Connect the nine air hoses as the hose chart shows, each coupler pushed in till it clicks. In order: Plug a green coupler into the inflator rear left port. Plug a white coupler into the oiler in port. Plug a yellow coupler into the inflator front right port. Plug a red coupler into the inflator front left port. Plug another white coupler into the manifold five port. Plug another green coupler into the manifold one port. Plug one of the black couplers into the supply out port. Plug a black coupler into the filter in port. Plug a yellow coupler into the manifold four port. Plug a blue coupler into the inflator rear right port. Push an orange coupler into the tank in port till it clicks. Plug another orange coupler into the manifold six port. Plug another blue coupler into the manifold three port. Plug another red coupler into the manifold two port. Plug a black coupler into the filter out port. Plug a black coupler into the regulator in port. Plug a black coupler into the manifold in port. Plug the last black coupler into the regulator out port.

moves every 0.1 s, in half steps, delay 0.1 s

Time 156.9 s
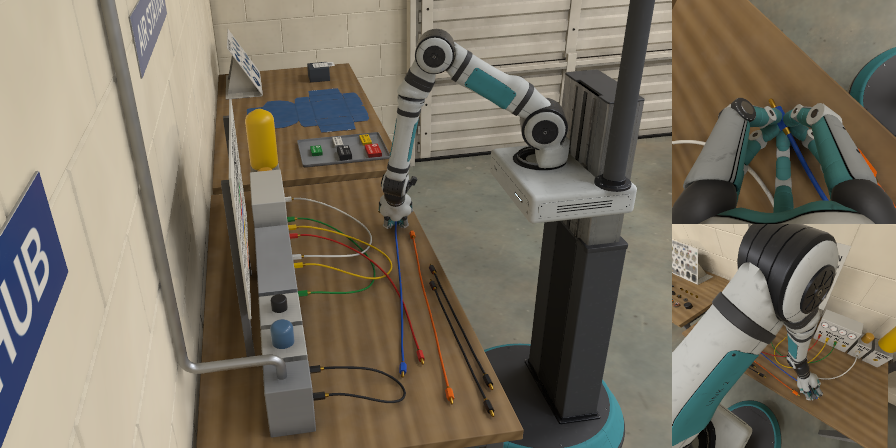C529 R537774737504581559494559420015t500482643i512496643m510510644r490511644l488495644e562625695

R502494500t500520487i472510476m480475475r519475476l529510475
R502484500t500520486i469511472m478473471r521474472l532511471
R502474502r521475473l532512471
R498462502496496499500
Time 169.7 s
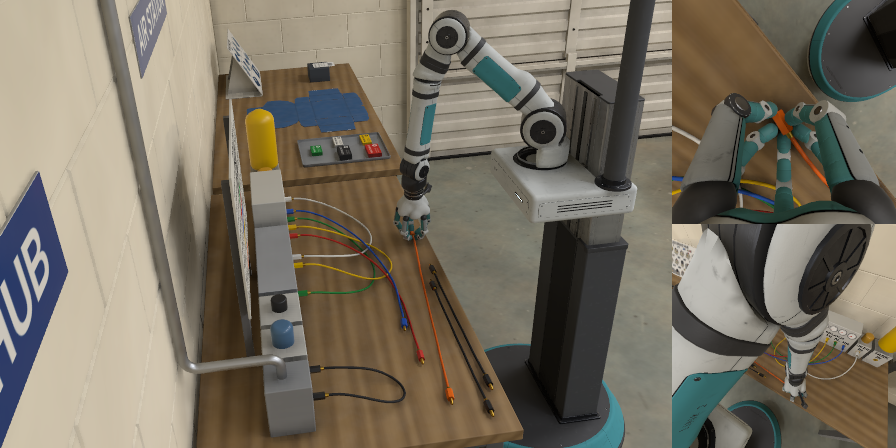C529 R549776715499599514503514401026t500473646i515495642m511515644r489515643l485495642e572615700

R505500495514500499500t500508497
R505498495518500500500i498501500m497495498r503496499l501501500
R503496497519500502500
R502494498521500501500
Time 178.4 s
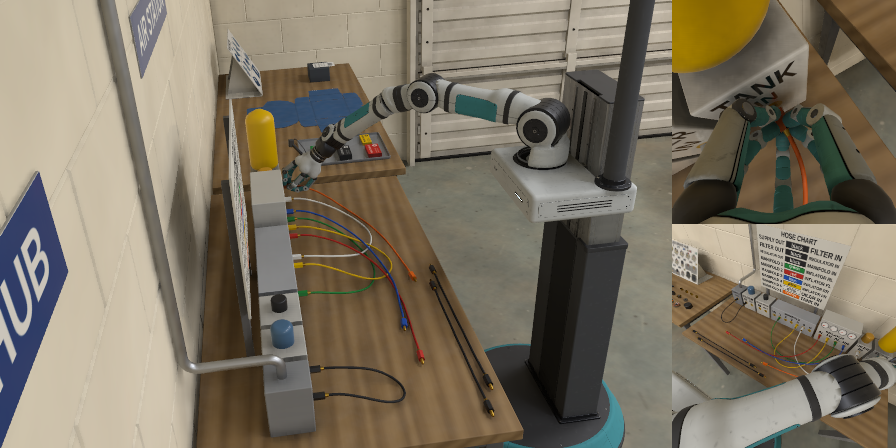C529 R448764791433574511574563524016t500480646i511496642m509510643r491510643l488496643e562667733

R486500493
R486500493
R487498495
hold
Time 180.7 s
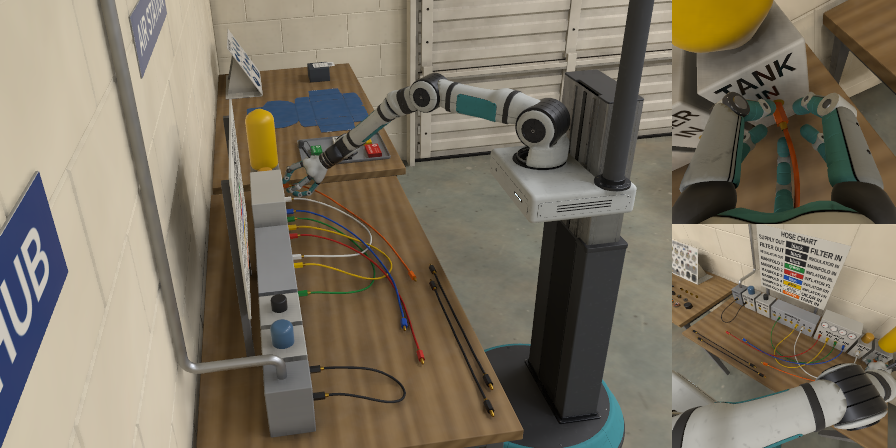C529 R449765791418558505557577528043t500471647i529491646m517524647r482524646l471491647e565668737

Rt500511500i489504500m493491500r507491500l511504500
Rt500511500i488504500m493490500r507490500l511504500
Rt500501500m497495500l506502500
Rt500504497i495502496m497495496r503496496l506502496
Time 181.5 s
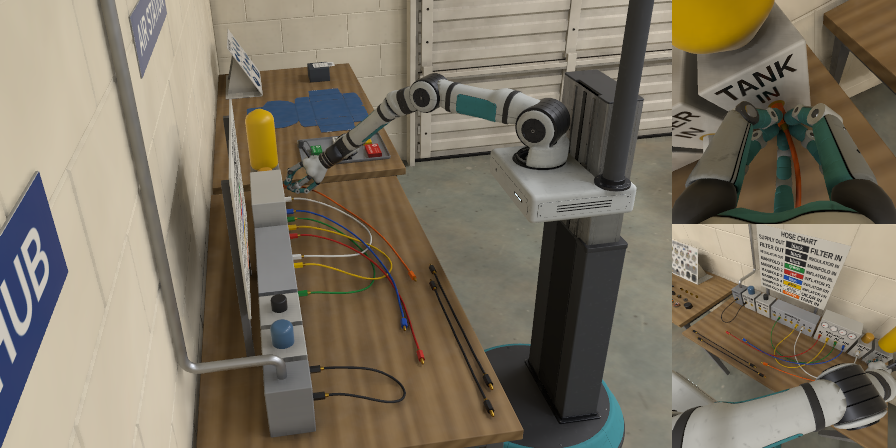C529 R449765791418558505556578528013t500484646i514496644m508511645r492511644l487496645e565668737

Rt500510495i491503495r505492495l510503494
Ri490503494m493491493r506492494l511503493
Rt500511494i489503494m492490493r507491494l512504493
Rt500512494i488504493m492489492r507490493l513504492
R500498498t500513493i487504492m491488491r508489492l514504491
R493498497i486504491m490487490r509488491l515505490
R489496496t500514492i485504490m490486489r509487490l516505489
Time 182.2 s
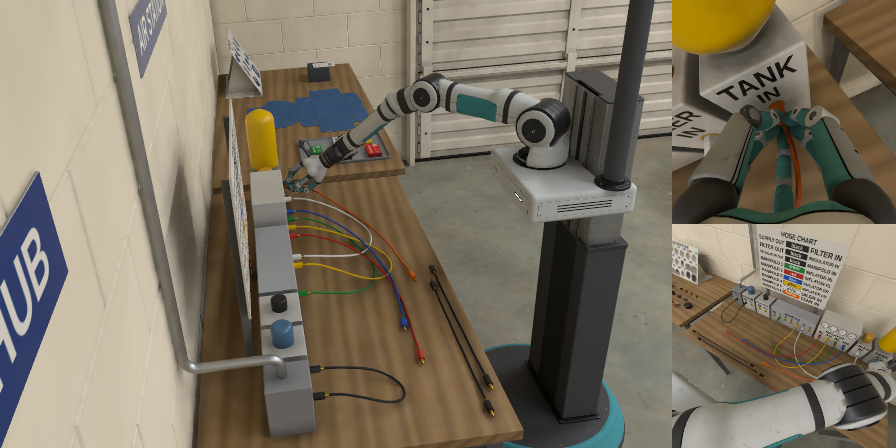C529 R449764791418557505556578528011t500486647i512497645m508510645r492511645l488497645e565668737

R485496495500500500500t500514492i484504490m489485489r510486490l517505489
R482496494t500514491i483504489m488484488r510485489l518505488
R482496494t500514491i483504489m488483487r511484488l519504488
R480496494t500514491i482504488m487482486r512483487l520503487
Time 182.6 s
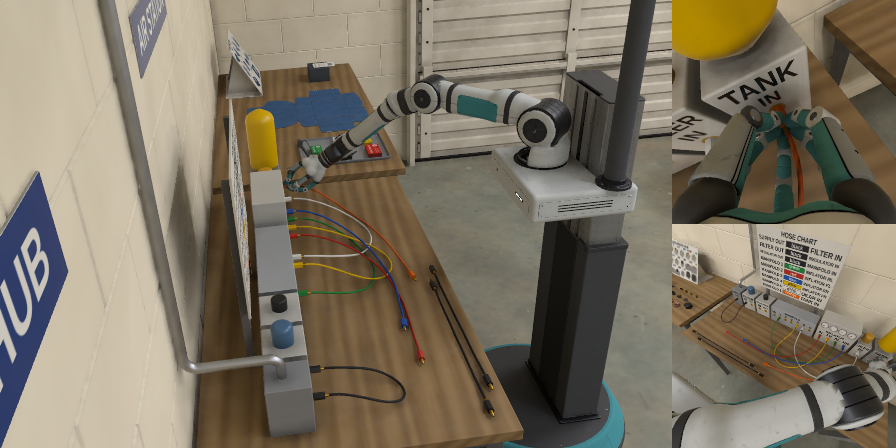C529 R448764791418557505556578528010t500488645i511498644m508511645r492511645l488499644e564669737

Rt500514492i481504488m486481485r513483486l521503487
R480496494t500515491i480504487m485480484r514482485l522503486
Rt500516490i479504486m485479483r514481484l523504485
R480496494i478504485m484478482r515480483l524504484
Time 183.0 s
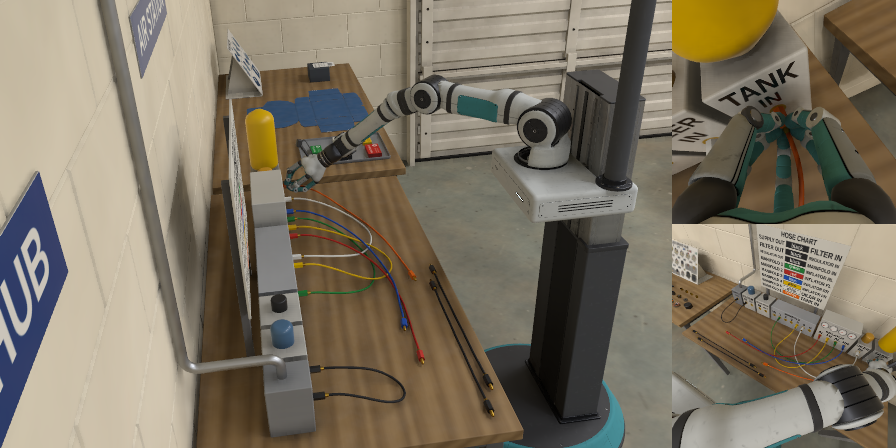C529 R448764791419558505557577528009t500490645i511499644m508511646r492511645l488500644e564669737

Rt500517489i477504484m484477481r516479482l525504483
Rt500517488i476505483m483476479r516478481l526504482
Rt500518488i476505482r517477480l526504481
Rt500519487i475505481m482475477r517477479l527504480
R485496495t500515489i478504484m484478481r515480482l524504483
R497496497t500502496i493499494m494491491r506492492l509499493
R504496499t500486501i511494501m505507499r495508500l490493501
R506494499t500480503i517492503m510513501r491514502l483492503
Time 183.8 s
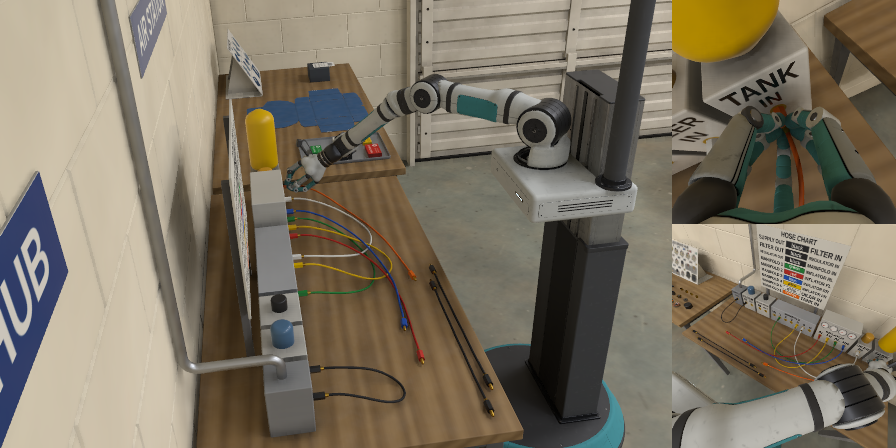C529 R448764791419558505557577528009t500490644i511499644m508511645r492511645l488499644e564668737

R516484500t500480503i519492504m510515502r490516503l481491503
R533472503t500490502i512495503m507510503r493510503l488495503
R548456505494506501500t500498500i504498501m502504501r498503501l496498501
R557442505484518502500
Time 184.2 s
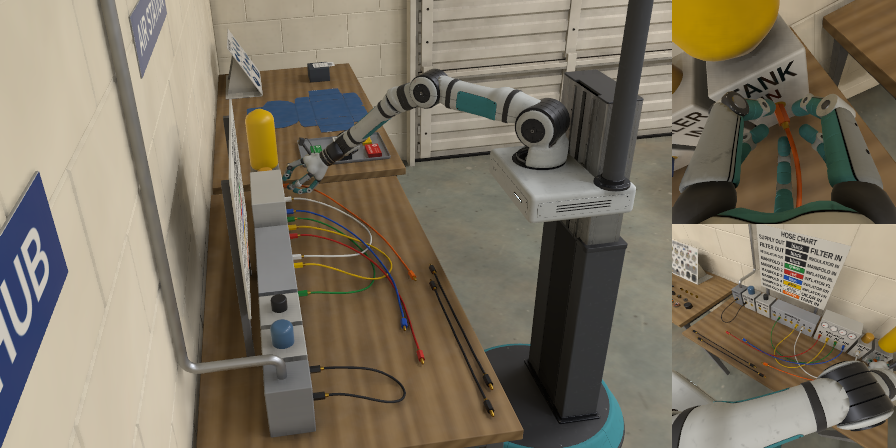C529 R451761791418557505556578528045t500469647i529491646m518524646r482525647l471490646e566663737

R560436501470534503500m500499500l501501500
R557436489458548504500
R555448471449554503500
R554464451447556502500
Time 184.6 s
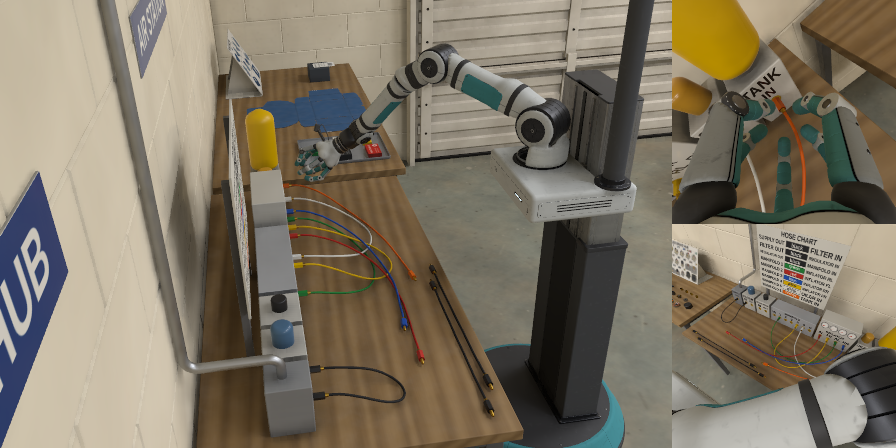C529 R463749792419557512557582498044t500470646i529490647m518524647r482525647l471491647e571643736

R553480435447556500500
R551492427447556500500
R548498421447556500500
R547502419446556498500
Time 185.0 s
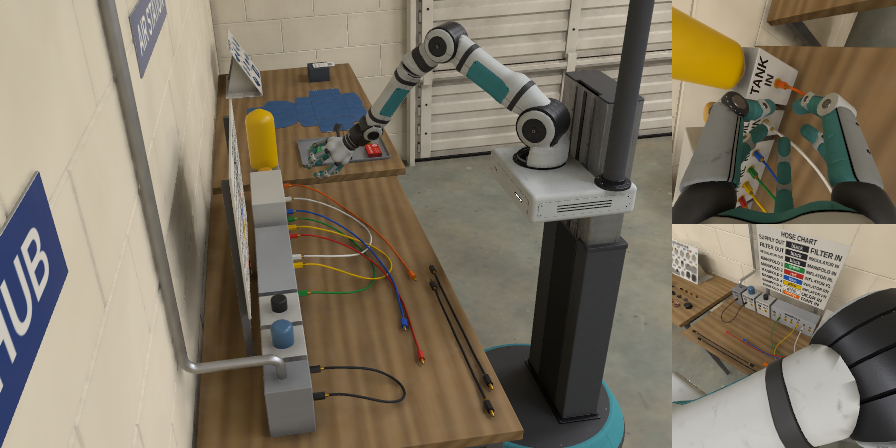C529 R474744780425563522544572446044t500470646i529490647m518524647r483525647l472491647e574627727

R547502417446556498500
R547502417447558500500
R545502418447558500500
R545502420447556500500
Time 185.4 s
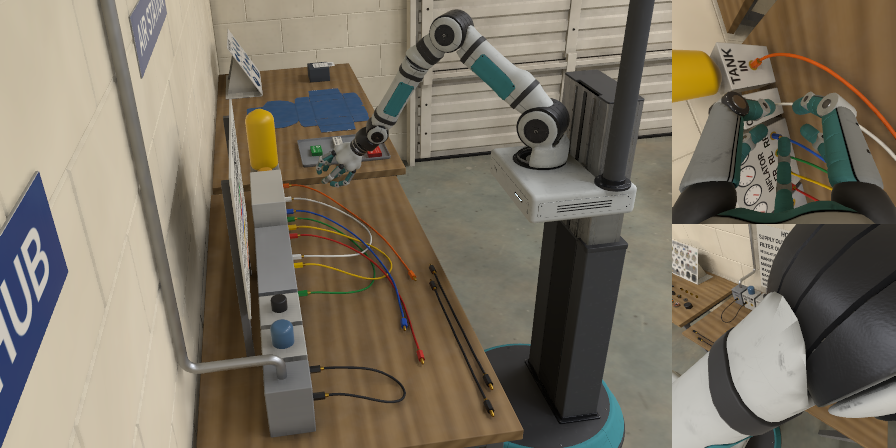C529 R484745763435572525513542410044t500470646i529490647m518524647r483525647l472491647e576617717

R545504420449556500500
R545504420451558499500
R546502422452558499500
R544502424454556498500
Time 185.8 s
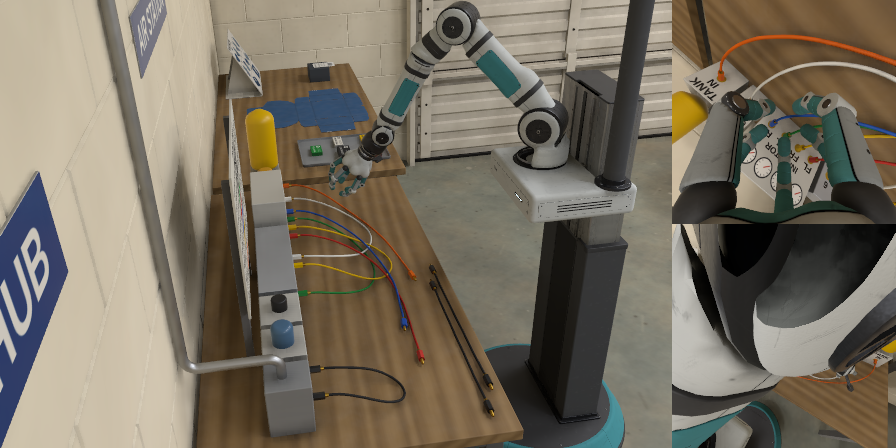C529 R494746746445581521471506404044t500470646i529490647m518524647r483525647l472491647e579611709

R543502427456556498500
R543504427460556495500
R544504424462558494500
R545504420462562494500
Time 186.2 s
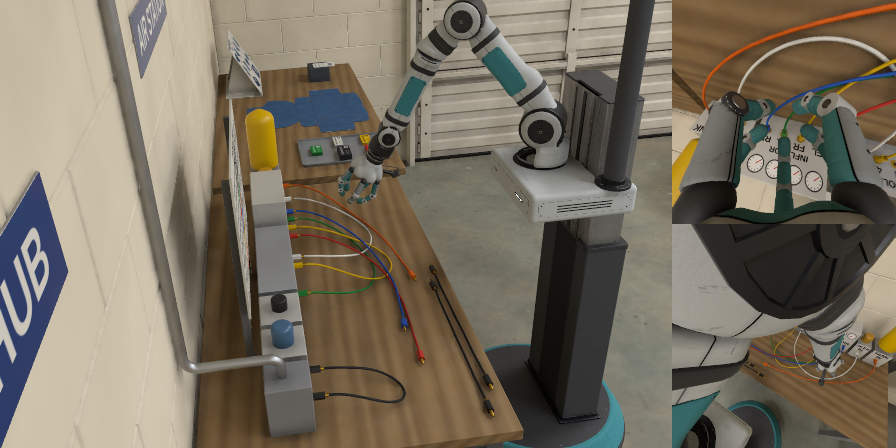C529 R504747730454587516435479427044t500470646i529490647m518524647r483525647l472491647e583606702

R547504417463562492500
R542502423470558493500
R536502432476552493500
R536504434478550493500
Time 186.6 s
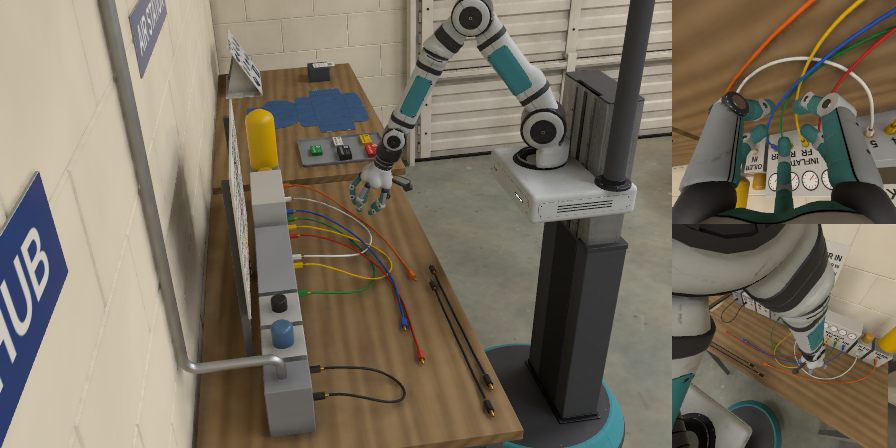C529 R513748714464593510410468470044t500470646i529490647m518524647r483525647l472491647e586602695

R541506429477554491500
R544504424477560489500
R549504417476566487500
R552504412476570487500
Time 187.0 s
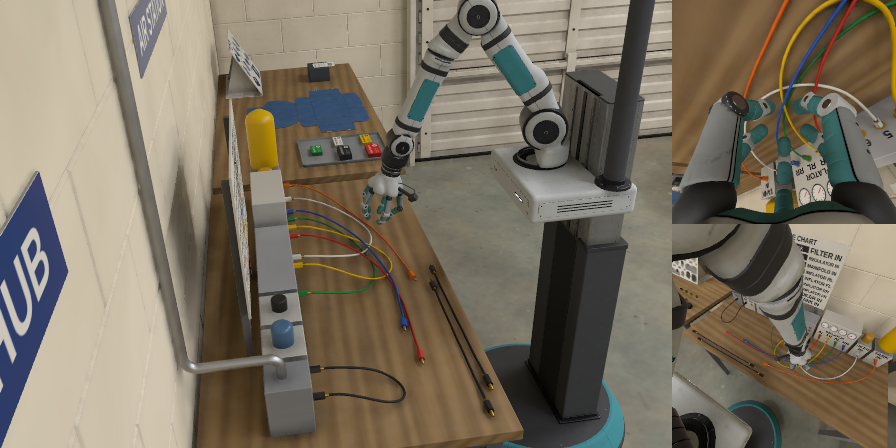C529 R522749699474596507405473513044t500470646i529490647m518524647r483525647l472491647e588600688

R552504412476572485500
R552504414476572483500
R550508415477572481500
R547514419477570481500
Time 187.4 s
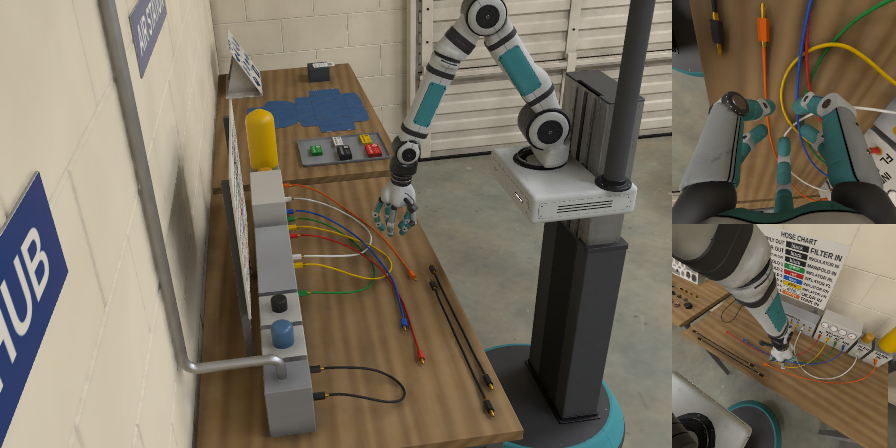C529 R533750680487599501423489563044t500470646i529490647m518524647r483525647l472491647e589599681

R540522433481562478500
R532530450483552479500
R520536469488536484500
R509538486492522492500
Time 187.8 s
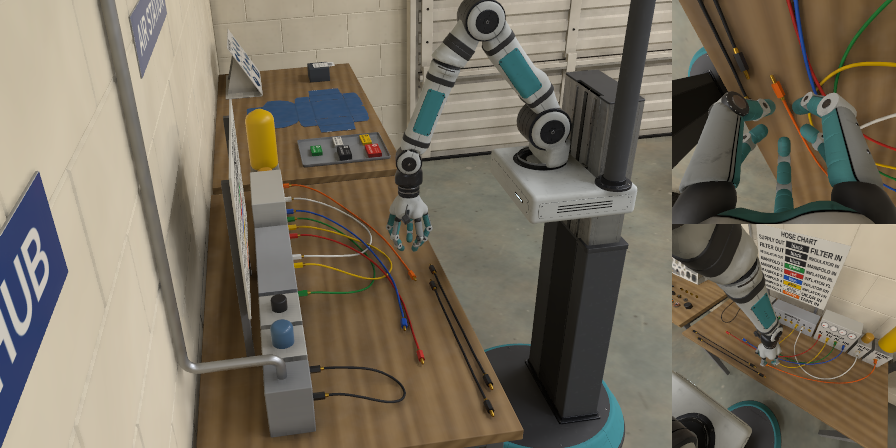C529 R542755664501600491460508591044t500470646i529490647m518524647r483524647l472491647e586601676

R503530497495512495500
R502518502
hold
R500502502
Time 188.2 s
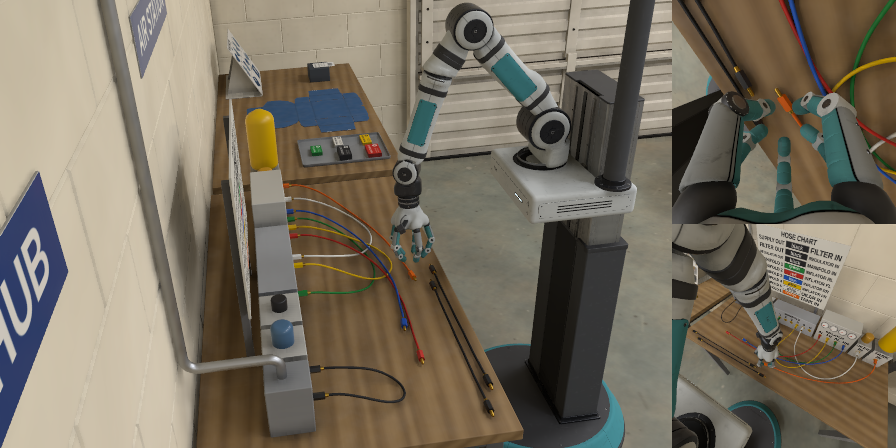C529 R543762662504599487471513595044t500470646i529490647m518524647r483524647l472491647e579606675

hold
hold
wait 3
R503498503
R503500505
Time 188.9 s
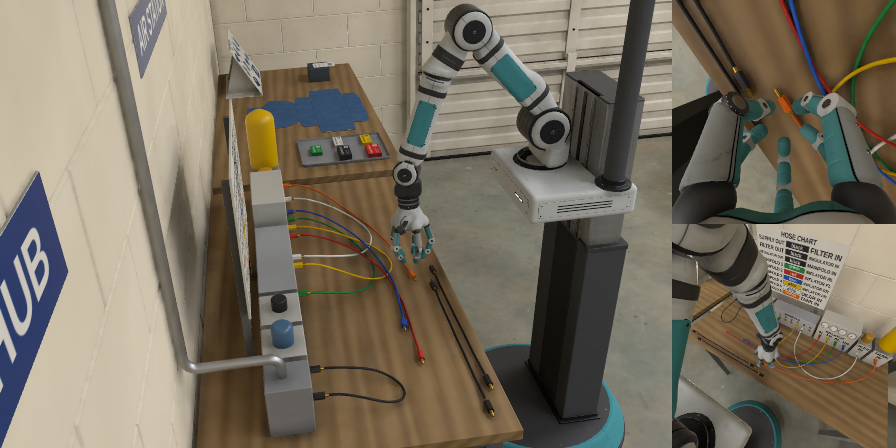C529 R543762662504599487470513595044t500470646i529490647m518524647r483524647l472491647e579606675

hold
hold
hold
R500516502500504500500
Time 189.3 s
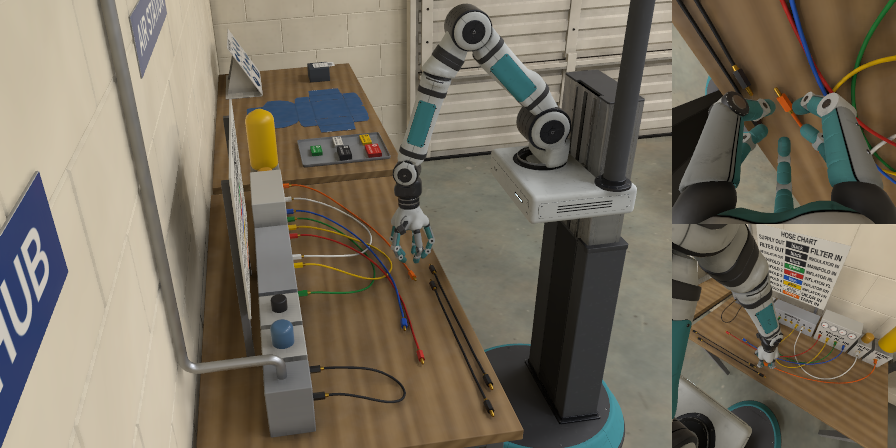C529 R543762663504599487470513595044t500470646i529490647m518524647r483524647l472491647e579606676

R501534504500506500500
R499544504500508500500
R498542502500508502500
R500538502
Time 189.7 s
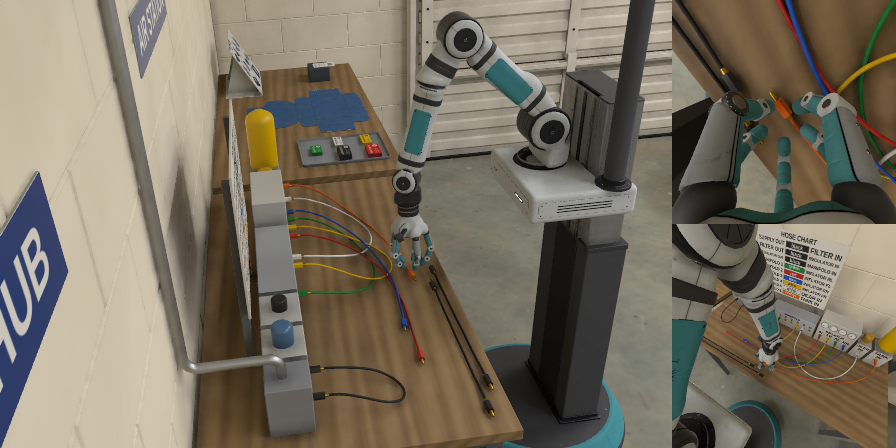C529 R542770663504599487475513596044t500470646i529490647m518524647r483524647l472491647e574610675

R502532502
R502524502
R502514502t500501500i498501500m498499500r501498500l502501500
R503506503500500500500t500500501i495502500m497496500r503495500l505502500
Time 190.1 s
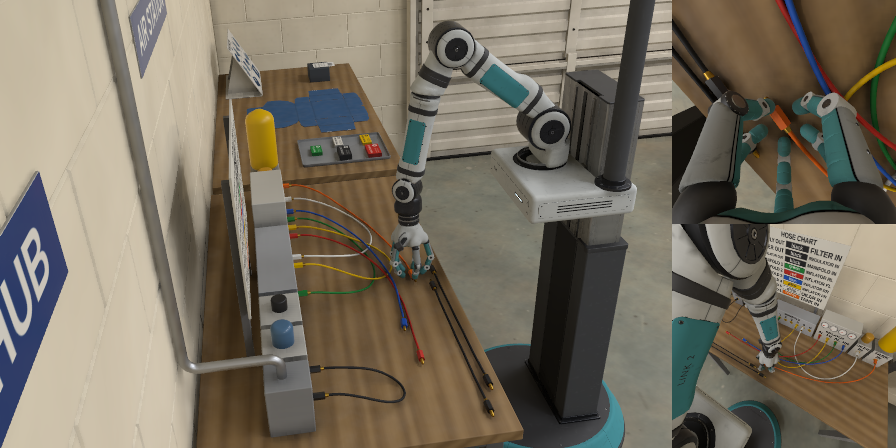C529 R542776663503599487476513596045t500469646i529490647m518524647r483524647l472491647e569616674

R503506503t500500501m497496500
Rt500501500i495502500m497496500r503496500l505501500
Rt500504499i498501499m498498499r502498499l503501499
Rt500507497i494502496m496495496r504495496l506502496
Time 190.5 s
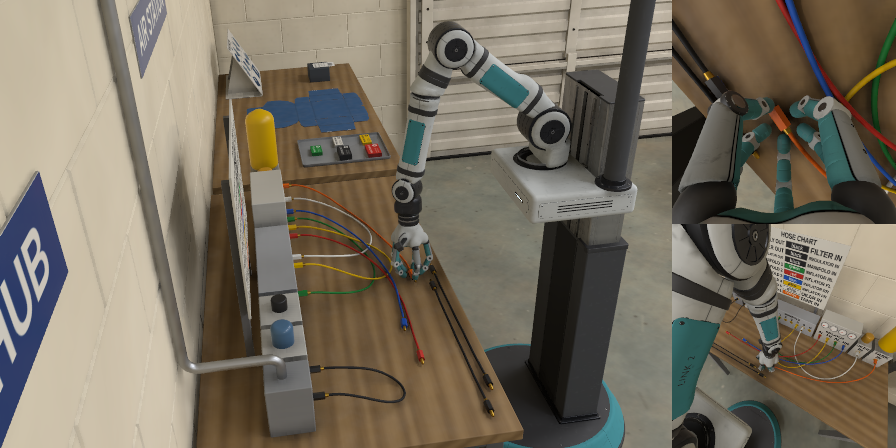C529 R542776663503599487476514596038t500468647i524492647m515520647r486520647l477493647e568616675

Rt500510496i492503495m495493495r505493495l509503495
Rl507502496
hold
Rt500505499i498500500
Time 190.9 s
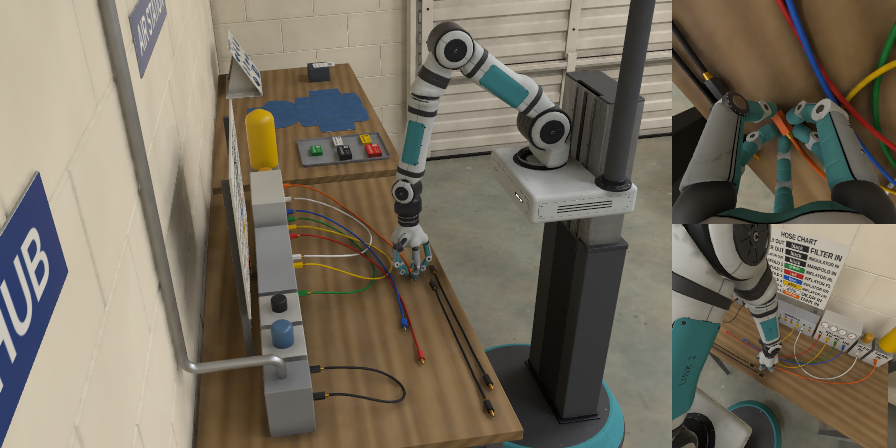C529 R542776663503599487476514596027t500473645i516495642m511515643r489515643l485495642e568616675

R503502503500500500500
R502498508487500497500
R502496510473500492500t500506498m498497499r502497499l501500500
R500492510463500490500i499501500m497497499r503496499
R498490509457500489500l502501500
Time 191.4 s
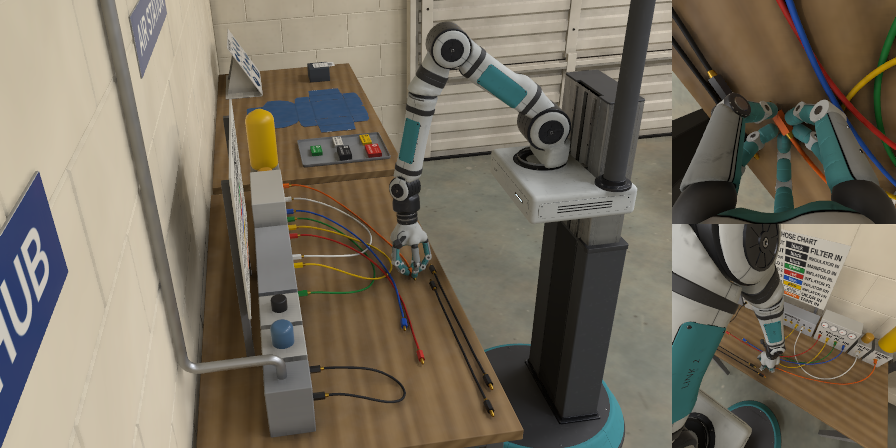C529 R543776663506597477477524594026t500474645i515495642m511515643r489515643l485495642e567617679

R498490509455500490500t500505498i499501500m497496498r503495498
R498492509459500491500
R500496508468500493500t500503500i498500500m498497499l502500500
R501498504483500496500
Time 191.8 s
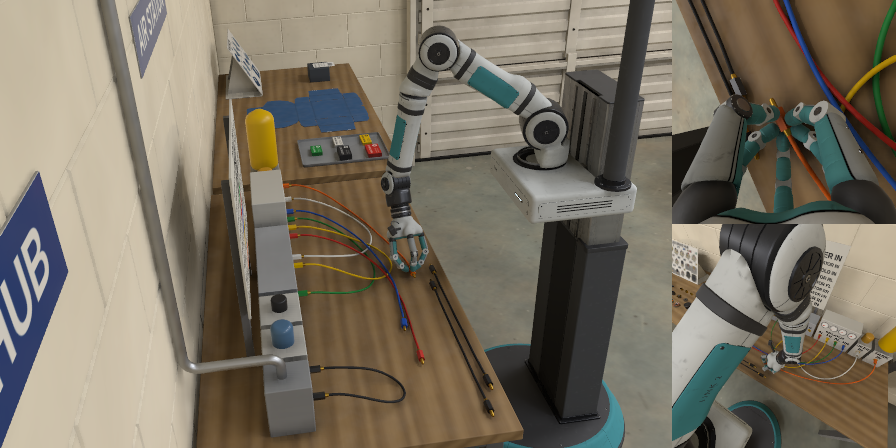C529 R542774664513585449479553582019t500478643i515496642m510513643r490512643l487496642e563623692

Rt500502500i498501499m497497499r503498499l502501500
Rt500502500i497501499r503497499
R502498502r504497499l503501499
Rt500502499i497501499m496497498r504497498
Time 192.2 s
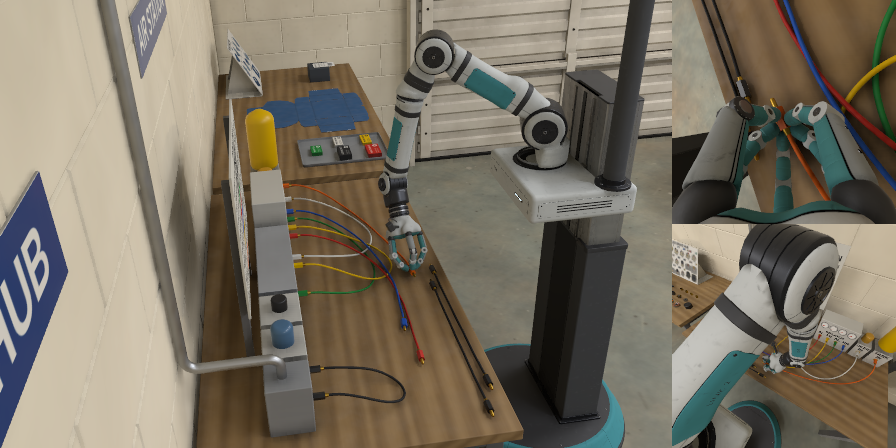C529 R542774664515580442480560578017t500480644i514495643m510512643r491511643l487496643e561626695

Rt500506498i492503496m493492496r507492495l509503496
R502496500t500515492i480507486m486482486r514482485l520507486
R502492500t500522485i470510474m479474473r521474473l530511474
R502482502t500520486i469511473m479474472r521475472l531511472
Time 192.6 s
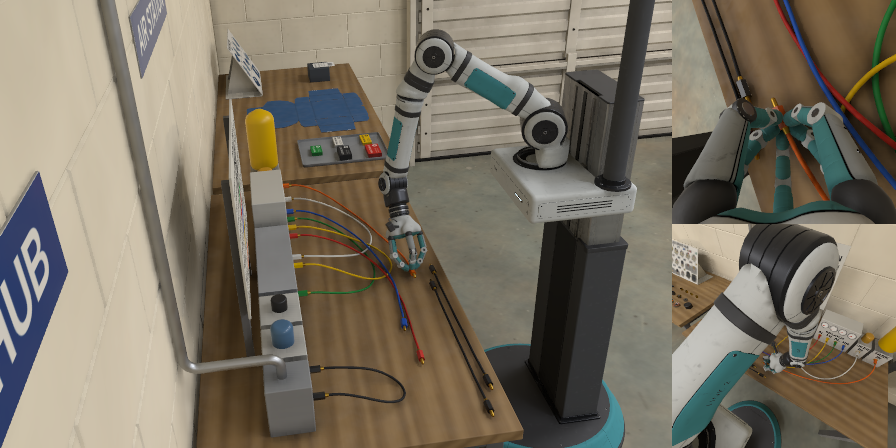C529 R542774664515580442480560578010t500486642i512495642m509509643r491509643l489495643e562626695

R502472502500502500500m479475473r521475473
R498462502498510500500
R497456503496520499500
R490456509494530499500
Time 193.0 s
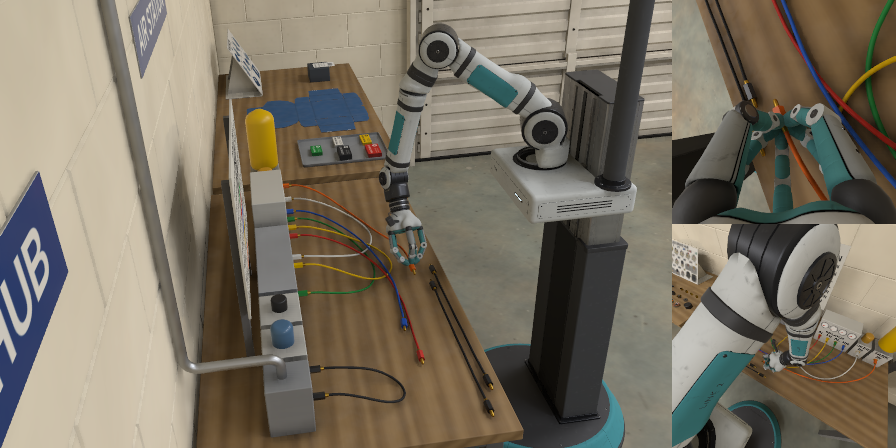C529 R542769664514580442481560578007t500489641i511495643m509508642r491507642l489495643e565621695

R482458512494540499500
R469464517492548500500
R460470522489550498500
R451478526489552498500
